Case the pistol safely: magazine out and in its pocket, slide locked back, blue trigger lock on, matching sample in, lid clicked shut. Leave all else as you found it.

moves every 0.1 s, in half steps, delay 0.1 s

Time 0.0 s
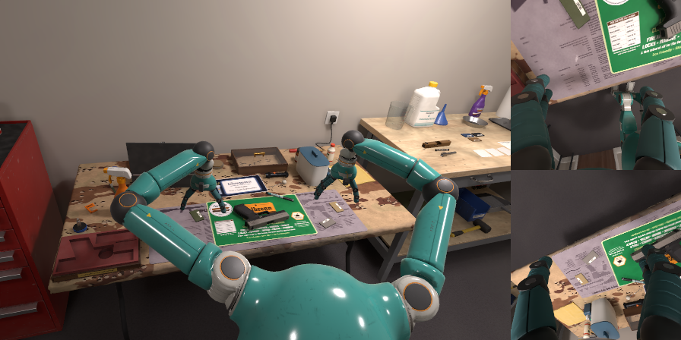C534 R590678484500600500400500509126t500425646i512574647m488574647e645631434 L470696478501600499600499491126t500575645i512426647m488426647e426650418

hold
R500494500 L500494500
R500480500e502498504 L500480500e498496502
R500464498502500500500e502490506 L500464500502500500500e498488504
R500452498e500482506 L500452500e500482506
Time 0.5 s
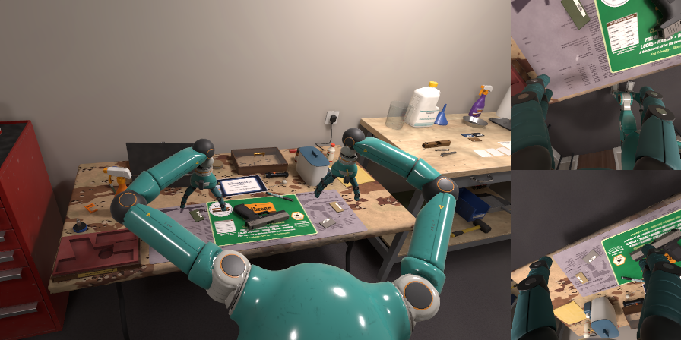C534 R590674484500600501400500509126t500425646i512574647m488574647e646630435 L470691478501600500600499491126t500575645i512426647m488426647e426649419

R500450498e496476504 L500448498e502478508
R500456500e496472502 L500456500e502476506
R500460500e496470500 L500460500e502474504
R500464500e496470500 L500464500e502474504
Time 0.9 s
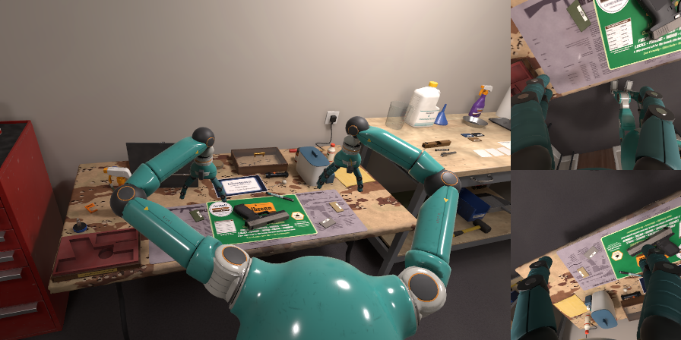C534 R590664484500600501400500509126t500425646i512574647m488574647e645626435 L470682478501600500600499491126t500575645i512426647m488426647e427645420

R500464500e496472500 L500464500e502476504
R500464502e496474500 L500466502e502478506
R500472502e496476502 L500472500e502482506
R500488502498500500500e500486502 L500484502e502488506
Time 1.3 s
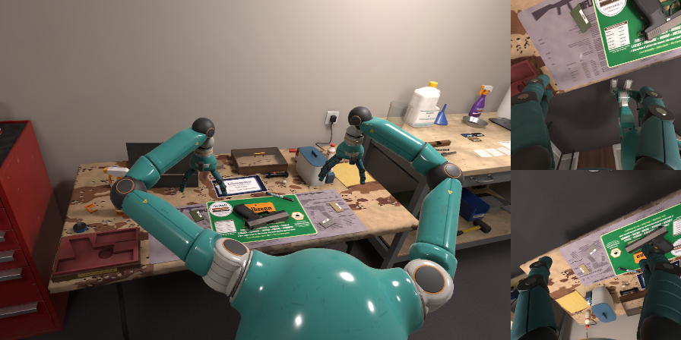C534 R590656484500600501400500509126t500425646i512574647m488574647e644618435 L470673478501600500600499490126t500575645i512426647m488426647e427639421

R500502502e500500504 L500500502498500500500e500502506
Re500506504
R500500500
hold
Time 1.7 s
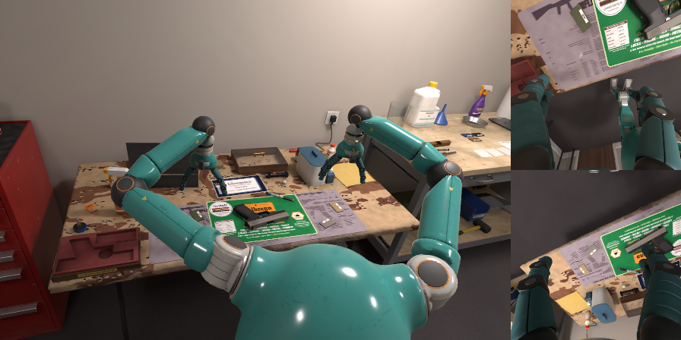C534 R590656485500600500400500509126t500425646i512574647m488574647e644618436 L470674478501600499600499491126t500575645i512426647m488426647e427640422

hold
E507500
E529500
E561500
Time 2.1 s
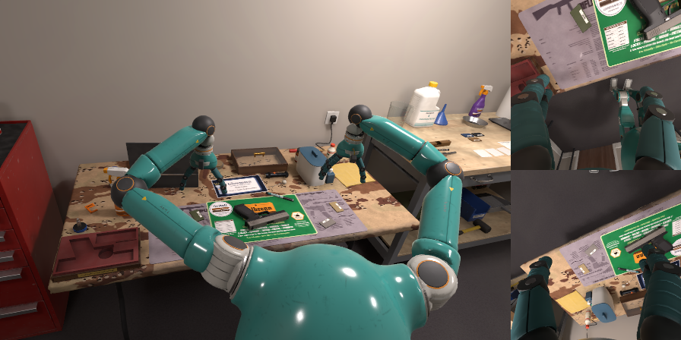C534 R590656484500600500400500509126t500425646i512574647m488574647e644618436 L470674478501600499600499491126t500575645i512426647m488426647e427639422

E591501
E607501
E601501
E577500
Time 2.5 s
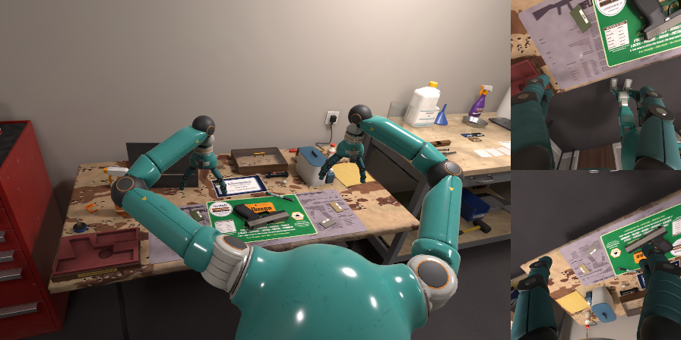C534 R590656484500600500400500509126t500425646i512574647m488574647e644618436 L470674478501600499600499491126t500575645i512426647m488426647e427639422

hold
hold
hold
hold
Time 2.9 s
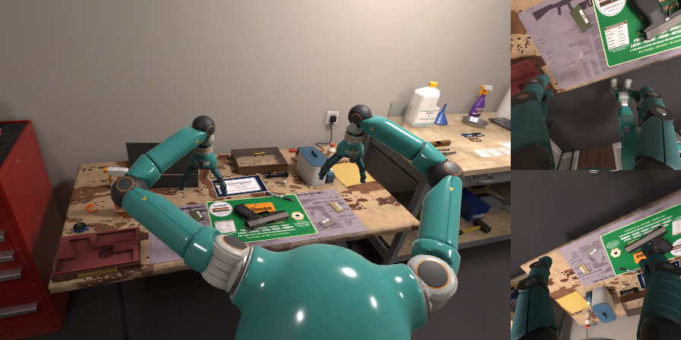C534 R590656484500600500400500509126t500425646i512574647m488574647e644618436 L470674478501600499600499491126t500575645i512426647m488426647e427639422

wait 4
R497502500500498503500
R493504500499494504500
R486506499500490507500
R478508499502488511500
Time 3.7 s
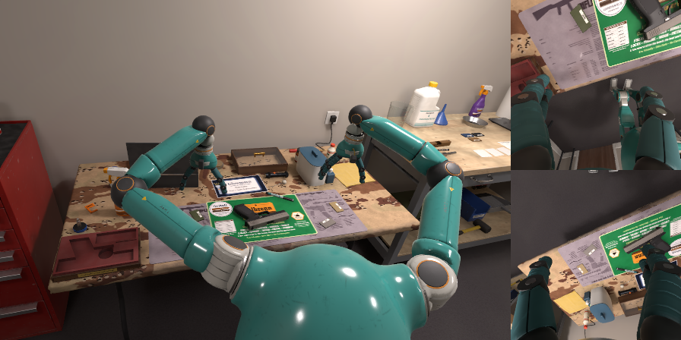C534 R589657484497600500400497506126t500425646i512574647m488574647e644619436 L470673478501600499600499491126t500575645i512426647m488426647e427639422

R473510500502484517500e508506499
R467510498503480520500e508506499
R461510496503476522500e508506499
R454510495505474526500e509512502
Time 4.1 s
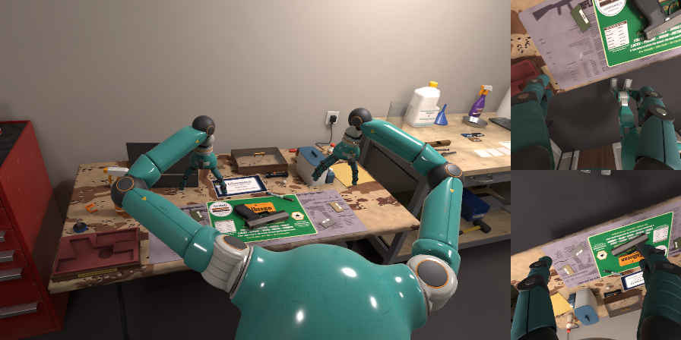C534 R582659484485599500401485492126t500425646i512574647m488574647e646621436 L470674478501600499600499491126t500575645i512426647m488426647e427639422

R451510496506472529500e513516500
R446508492508468533500e517518498
R443502490510468537500e516518499
R438498489513468540500e517518498
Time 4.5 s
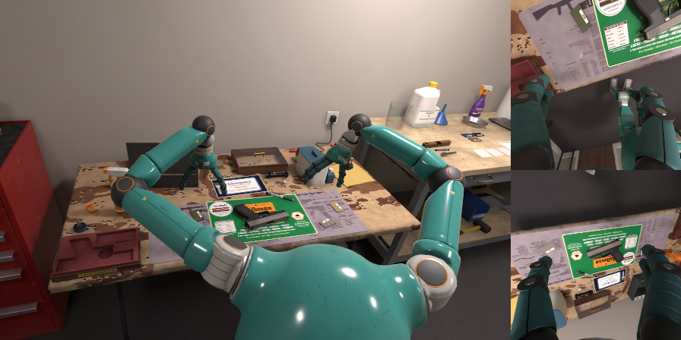C534 R570660482463593499412464469126t500425646i512574647m488574647e649624436 L470673478501600499600499491126t500575645i512426647m488426647e427640422

R438490489516470542500e521522496
R438484486518472546500e518524499
R440476487521474548500e520524497
R443470490525476551500e521526496
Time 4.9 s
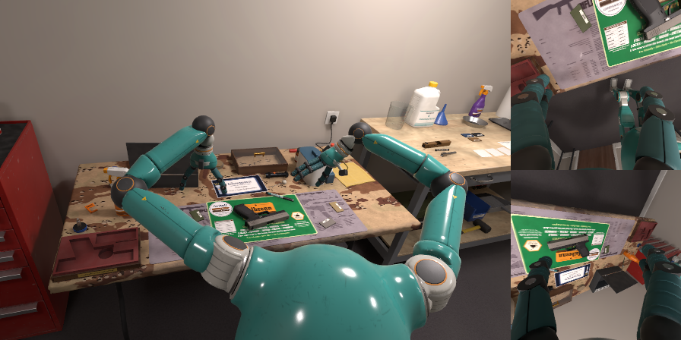C534 R556657480435576498437444446126t500425646i512574647m488574647e653629436 L470673478501600499600499491126t500575645i512426647m488426647e427639421

R449462492527482550500e522526494
R455456494530488550500e525528493
R463450500532494551500e523530492
R472448507535500551500e526528489
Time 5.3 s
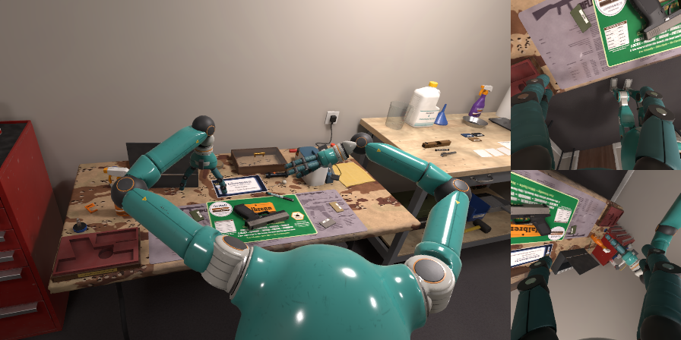C534 R545649478414551501463440429126t500425646i512574647m488574647e656633435 L470673478501600499600499490126t500575645i512426647m488426647e427640422

R485448514534508548500e523526490
R497448520535516543500e524528488
R510452527535524541500e524534488
R521458533534530535500e521532488
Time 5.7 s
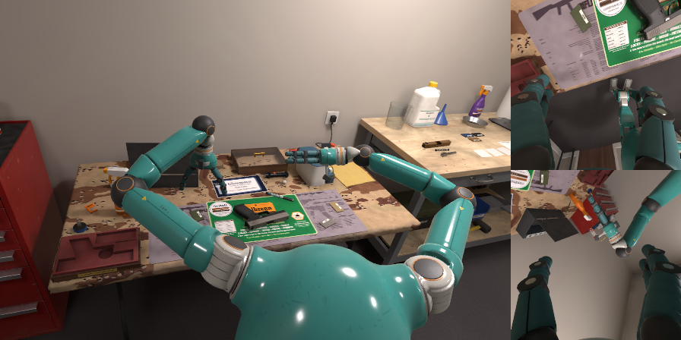C534 R542635482402512518479452415126t500425646i512574647m488574647e663640432 L470674478501600499600499491126t500575645i512426647m488426647e427639422

R533468539530538527500e520526487
R539480541524544521500e522518484
R540494540516546512500e514508488
R539516539503546500500e510494490
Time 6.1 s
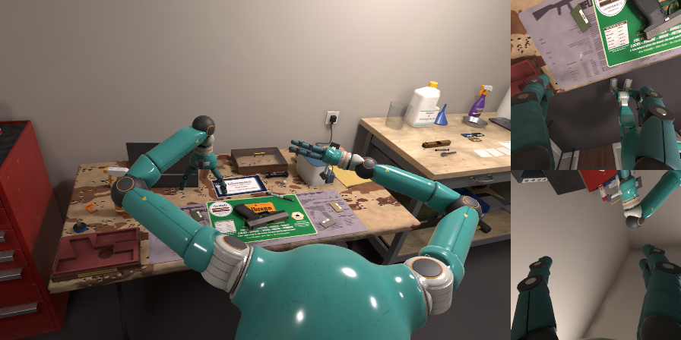C534 R549629491412488545461464415126t500425646i512574647m488574647e667644428 L470673478501600499600499491126t500575645i512426647m488426647e427639421

R531538533490542490500e505482494
R526554522482538481500e498470496
R525568513476536475500e494460498
R528578509473532470500e492462501
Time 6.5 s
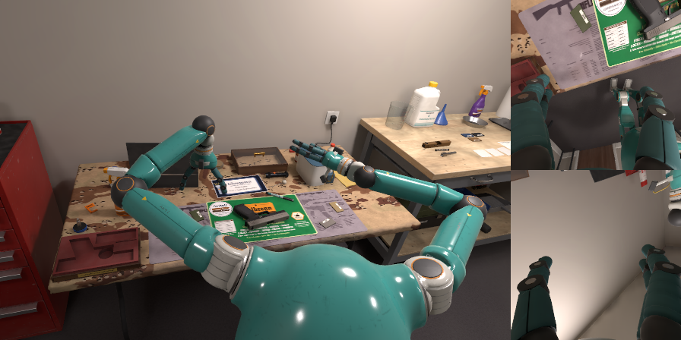C534 R556636498427497568438463431126t500425646i512574647m488574647e667640427 L470673478501600499600499491126t500575645i512426647m488426647e427639422

R531582508471528466500e486466505
R527578510470526463500e477466510 Le500494497
R518572509470520460500e466470519
R512564511469516462500e459474525
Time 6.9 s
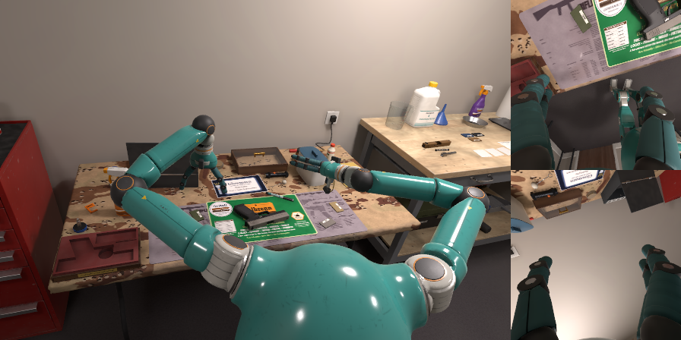C534 R563657500449533580414472457126t500425646i512574647m488574647e662632430 L470674478501600499600499491126t500575645i512426647m488426647e427639421

R504548511468514466500e454474525 Le499502502
R504544508465512469500e450478527
R508540503463514473500e451482526
R513528500464516478500e453484523
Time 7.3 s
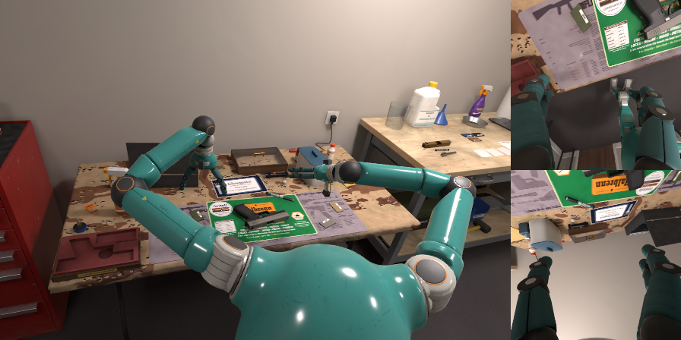C534 R565668502467559573406485469126t500425646i512574647m488574647e655628434 L470674478501600499600499491126t500575645i512426647m488426647e427640422

R516524495462520481500
R517520490460522487500
R515512486460522490500
R513508480462520491500
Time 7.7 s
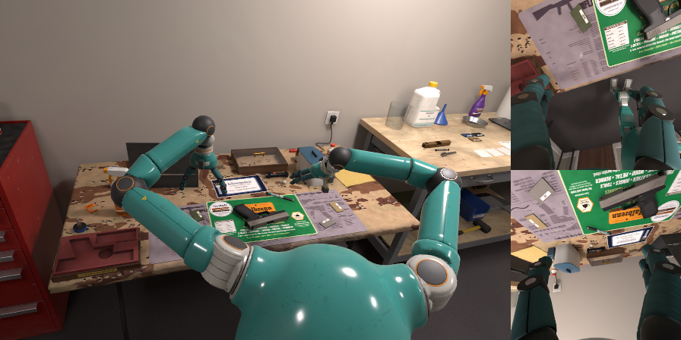C534 R569674500488584553401493488126t500425646i512574647m488574647e644624439 L470674478501600499600499491126t500575645i512426647m488426647e427639421

R509502474462518494500
R504498471465516497500
R501496468468512496500
R498494469470510497500
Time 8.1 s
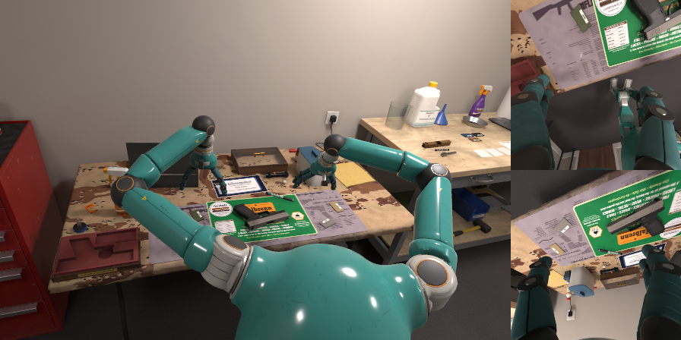C534 R571675493497596529400496502126t500425646i512574647m488574647e638623441 L470673478501600499600499491126t500575645i512426647m488426647e427639421

R496490472472508497500
R495488474477504498500
R495490476478502499500
R497492480483502500500
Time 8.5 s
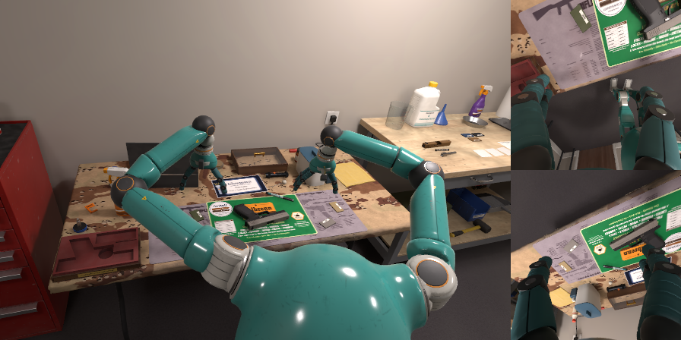C534 R570673487500599510400499507126t500425646i512574647m488574647e634623442 L470673478501600499600499491126t500575645i512426647m488426647e427639421

R496494485486502499500
R497494488490502500500
R498496493494500501500
R500498497497500500500
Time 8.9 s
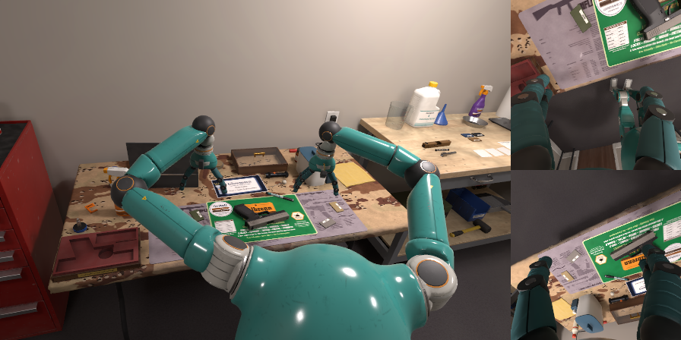C534 R570671483500600501400500509126t500425646i512574647m488574647e632623442 L470674478501600499600499491126t500575645i512426647m488426647e427639421

hold
hold
hold
B505501502
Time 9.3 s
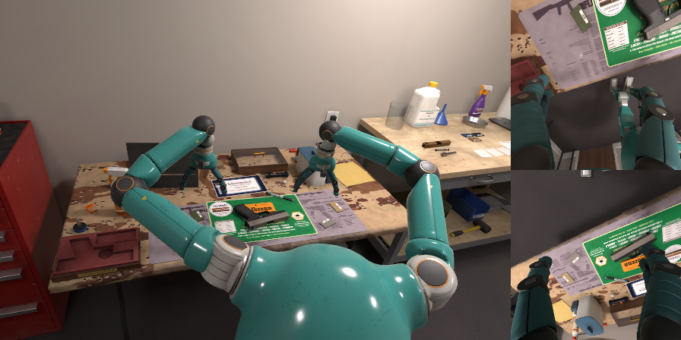C534 R570671483500600500400500509126t500425646i512574647m488574647e632623442 L470673478501600499600499491126t500575645i512426647m488426647e427639421

B517502506
B532504511
B545506516
B553507519
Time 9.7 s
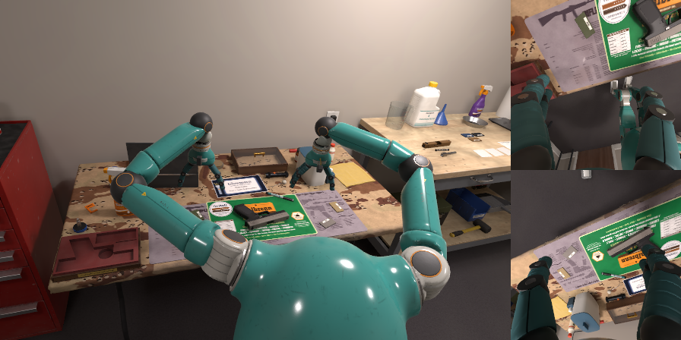C534 R565671496500600500400500506126t500425646i512574647m488574647e629623457 L466673487501600500600499494126t500575645i512426647m488426647e424639430

B556507520
B555507519
B548507517
B538506514
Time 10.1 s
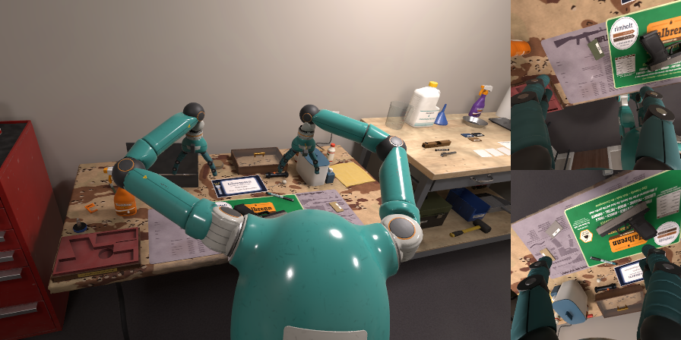C534 R557671518500600500400500500126t500425646i512574647m488574647e623623479 L458674505501600499600499499126t500575645i512426647m488426647e420639443

B525503509
hold
L504494493501500501500
hold
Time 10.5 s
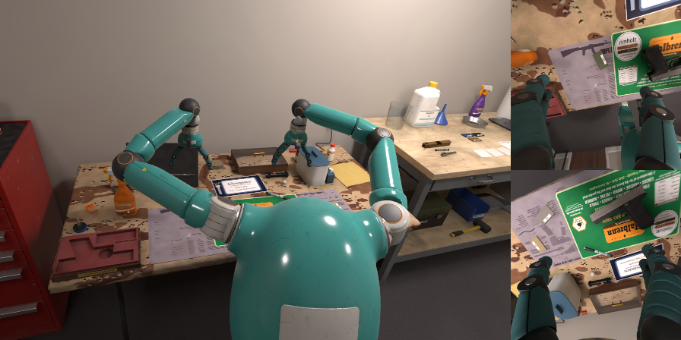C534 R553671527500600500400500498126t500425646i512574647m488574647e619623493 L454673512501600499600499501126t500575645i512426647m488426647e417639451

hold
hold
hold
hold
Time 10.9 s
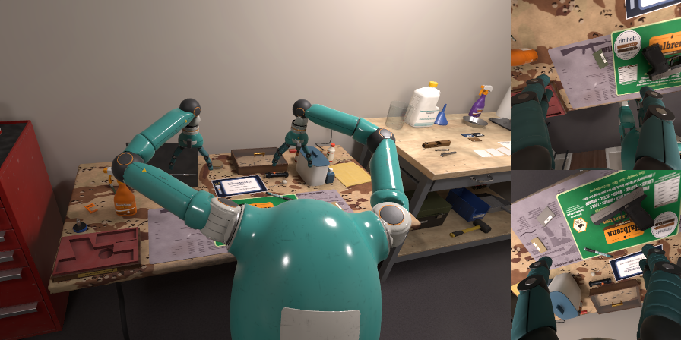C534 R553671527500600500400500498126t500425646i512574647m488574647e619623493 L454673511501600500600499501126t500575645i512426647m488426647e418639450

hold
hold
hold
R487532488513486495500 L532524510500496500500t500492500i500509500m500509500
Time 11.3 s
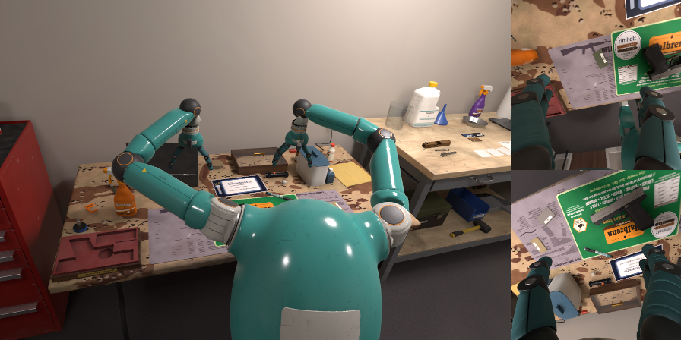C534 R553671527500600500400500498126t500425646i512574647m488574647e619623493 L454673511501600500600499501126t500575645i512426647m488426647e418639451

R474564476526470489500 L562550521500492500500t500488500i500512500m500512500
R469578472531466487500 L573560527500490500500t500489500i500511500m500511500
R468578473531466490500 L575560528500490500500t500491500i500511500m500511500
R469576472531466493500e489514506 L575558525501490501500t500493500i500511500m500511500
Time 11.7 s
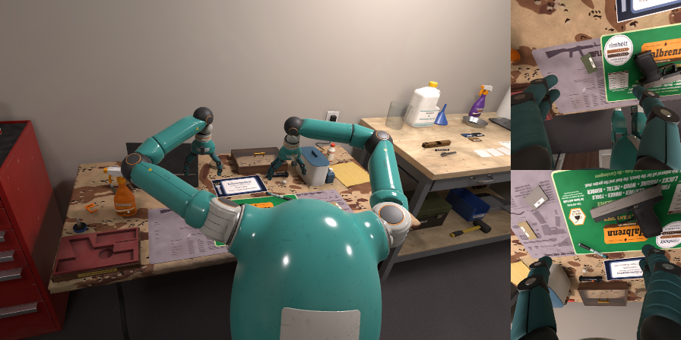C534 R547684522505598519403509479126t500425646i512574647m488574647e618626494 L467684516501600499600499507108t500563646i512438647m488438647e421644458

R469576472532464494500 L575558525503490500500t500494500i500511500m500511500
R469576472534464496500 L573556527501490499500t500494500i500511500m500511500
R472574471531468499500 L573560527500490500500t500494500i500511500m500511500
R484544482518480501500 L573558527501490501500t500493500i500504500m500504500
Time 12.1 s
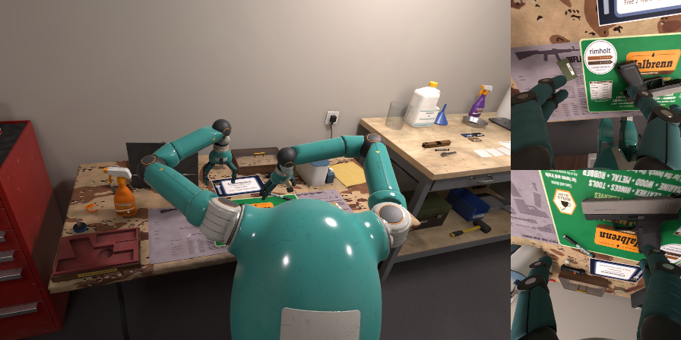C534 R540703516500589546413522456126t500425646i512574647m488574647e613632496 L485698522500600499599500516084t500554646i512454647m488454647e431655472

R494514495 L575558525503490500500t500492500i500504500m500504500
L575558525501490499500t500491500
L568556524500490500500t500499500i500504500m500504500
L542532514t500491499i500512499m500512499
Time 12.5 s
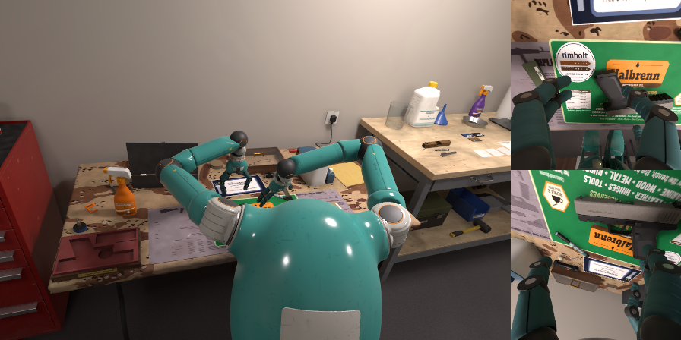C534 R539705515498588548414523454126t500425646i512574647m488574647e612633496 L501711527500600499597500523071t500546646i512457647m488457647e443663482

L514510505t500498500i500501500m500501500
L500500500t500497500i500501500m500501500
Lt500501500i500495500m500495500
R500504503 L500504500500498500500
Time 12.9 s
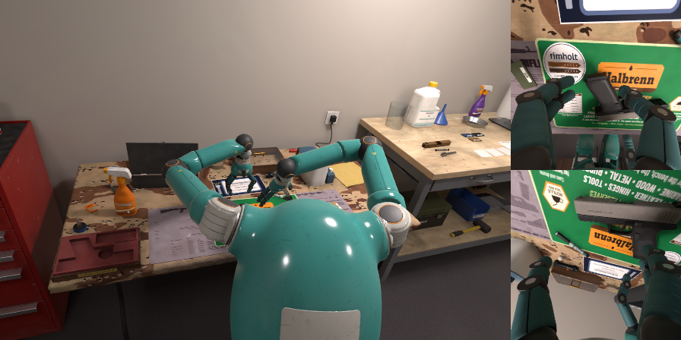C534 R539705515498588548414523454126t500425646i512574647m488574647e612633496 L503712528500600500597500524065t500543646i512461647m488461647e444663483

R494522516 L501524499
R487544529501498499500 L503546497500498500500
R484554535501496499500 L504554498
R487550532500496500500e485528505 L503548500500498500500
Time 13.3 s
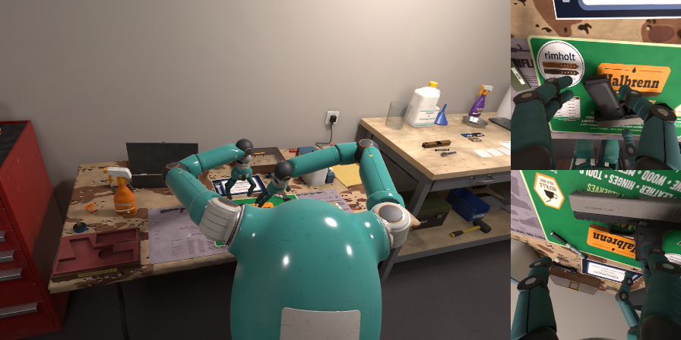C534 R537713521498588548415524453126t500425646i512574647m488574647e610638498 L504720528500600500597500525067t500543646i512459647m488459647e445667482

R491542522 L503540500
R498534509 L500532500
R502526504 L500528500
R503522503 L500524500
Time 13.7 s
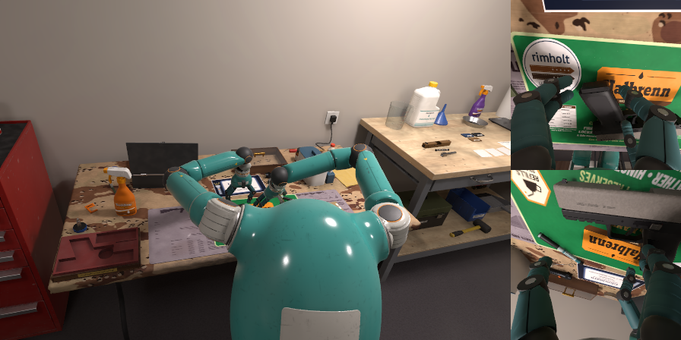C534 R536720524497588548415523452126t500425646i512574647m488574647e608643498 L504728528500600500597500526067t500543646i512459647m488459647e445671481

R506526503 L500516500
R509530502
R509528502
hold
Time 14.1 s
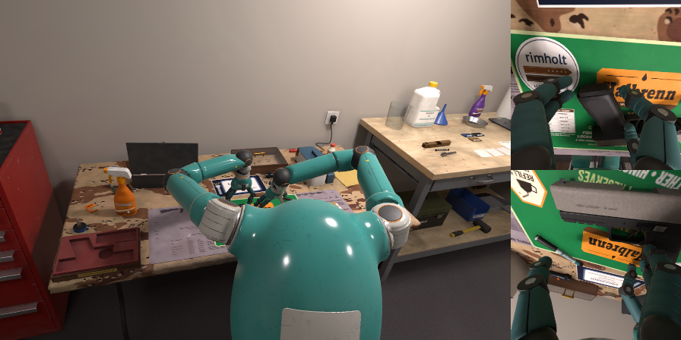C534 R537721524493588547415519452126t500425646i512576645m488574647e611644498 L504730527500600500597500526067t500543646i512459647m488459647e445672481

hold
R503524497i500496502
hold
Ri500496502
Ri500496502 L499500504
Ri500495502
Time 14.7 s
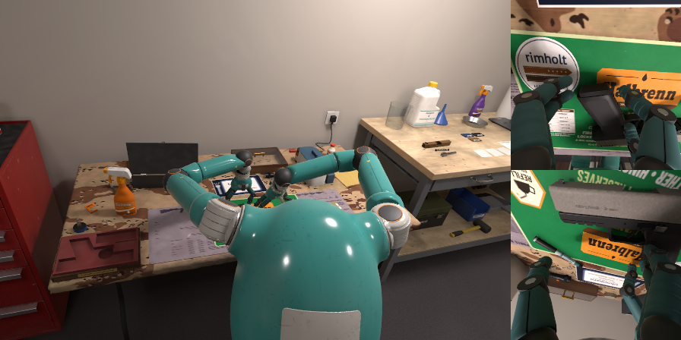C534 R537721524492588546415518451126t500425646i512576646m488574647e612644498 L504730527500600500597500526067t500543646i512459647m488459647e445672481

hold
Ri500495503
Ri500495503
Ri500494503
Lt500492500i500508500m500508500
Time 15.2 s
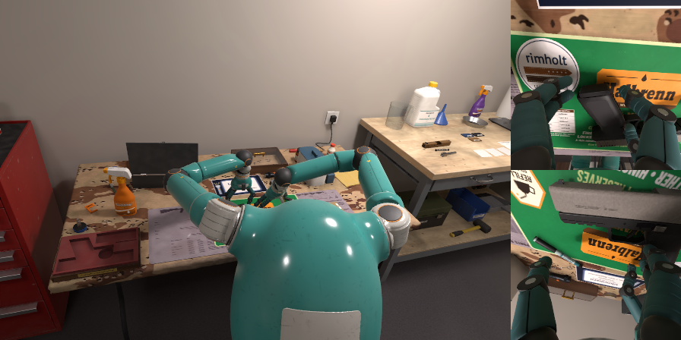C534 R537721524492588546415518451126t500425646i512575646m488574647e612644498 L504729528500600500597500526067t500543646i512459647m488459647e445672481

Lt500488500i500512500m500512500
Ri500494502 Lt500488500i500512500m500512500
Ri500493502 Lt500499500i500499500m500500499
Lt500493498i500505499m500507499
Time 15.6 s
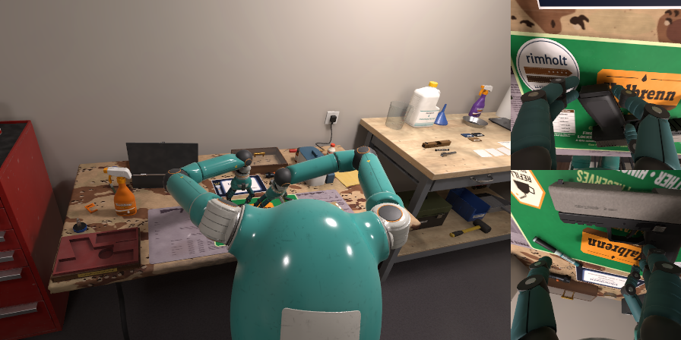C534 R536721524492588546415518451126t500425646i512575646m488574647e612644498 L504729528500600500597500526047t500532646i512469647m488467647e445672481

Lt500486496i500511498m500513498
Lt500478493i500518496m500519496
Ri500493503 Lt500481494i500515496m500519495
L496502504t500481494i500511497m500522495
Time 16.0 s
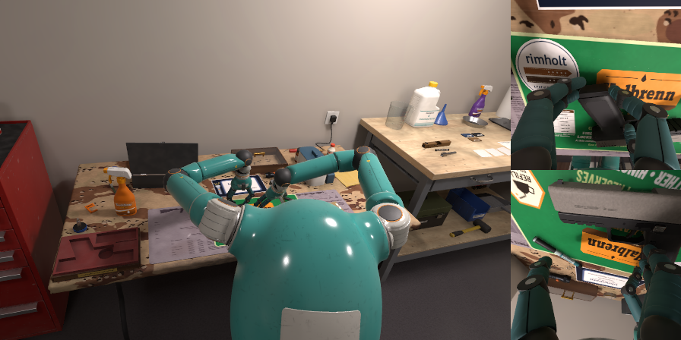C534 R536722524492588546415518451126t500425646i512575646m488574647e612645498 L504729528500600500597500526033t500526644i512483643m488468646e445672481

Ri500492503 L489500509t500482495i500505499
L484500515t500486496i500500501m500518496
Ri500491504 L477502519t500488497i500497502m500517497
L473502524t500490498i500495502m500516497
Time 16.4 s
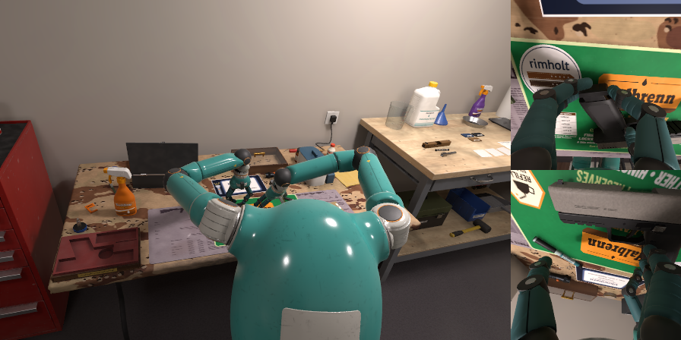C534 R536722524492588546414518451126t500425646i512575646m488574647e612645498 L502729530500600500597500526031t500526644i512487643m488468647e445672481

L469500528t500493498i500494501m500514497
L466500531t500494499i500494502m500512498
Ri500491503 L467502532t500497500i500493502m500508499
L474502525t500499500i500494502
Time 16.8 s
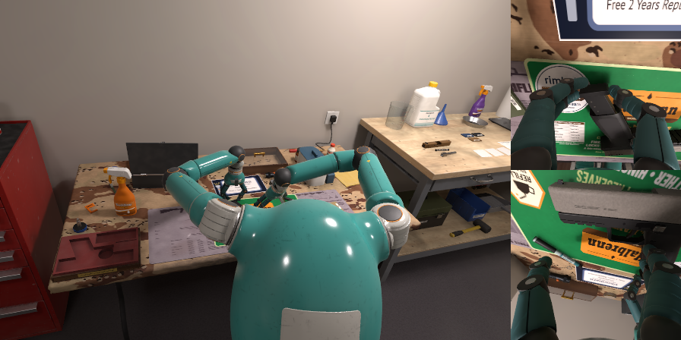C534 R536721524492588546415518451126t500425646i512575646m488574647e612645498 L495730537500600500596500526037t500528645i512479645m488469647e445670481

Ri500490503 L488500513
Lt500496499i500498500m500507499
Lt500495499
Ri500490504 Lt500494499i500501500
Lt500493498m500508498
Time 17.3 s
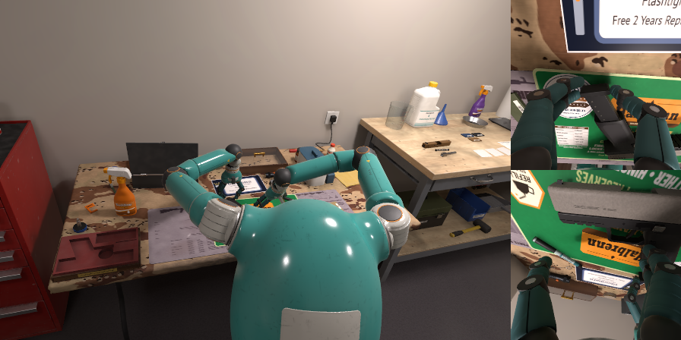C534 R536721524492588546414518451126t500425646i512575646m488574647e611645498 L493729538500600500597500526039t500529646i512476646m488469647e445670481

hold
Li500501499
Ri500489504
hold
L500504503
Lm500509498
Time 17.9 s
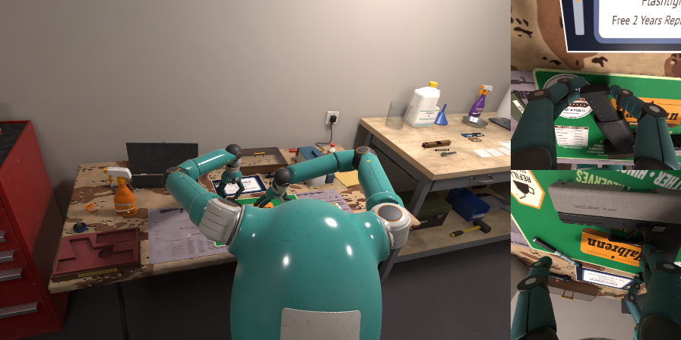C534 R536721524492588546414518451126t500425646i512575646m488574647e611645498 L493729538500600500597500526038t500528645i512477645m488469647e445670481

L500502500t500495499m500507499
Lt500498500m500502500
Ri500488504 Lt500501500i500499500m500499500
Lt500502500i500498500m500498500
Lt500503500i500496500m500497500
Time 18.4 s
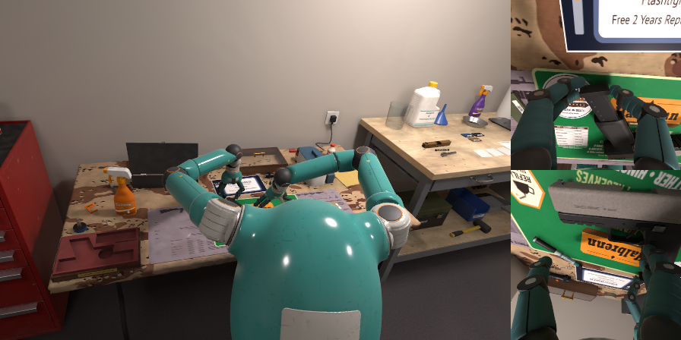C534 R536721524492588546414518451126t500425646i512575646m488574647e611645498 L493730538500600500597500526041t500530646i512477645m488467647e445670481

Lt500504500i500495500m500496500
Lt500506500i500490501m500495500
Li500491501m500498500
Li500493501
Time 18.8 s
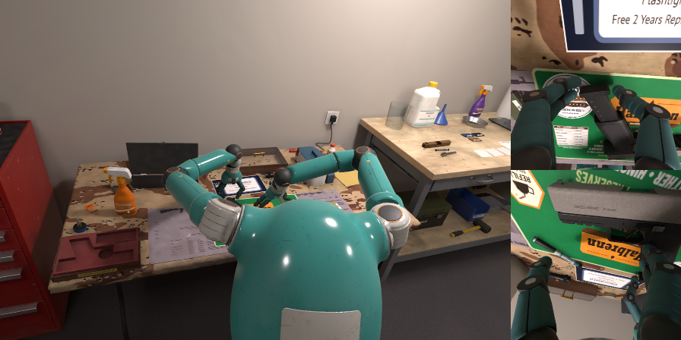C534 R536721524492588546414518451126t500425646i512574646m488574647e611645498 L493730538500600500597500526051t500535646i512470646m488464647e445670481

Lt500502500
Ri500488504 L500498503i500498500
L500480503
L500462500500496500500
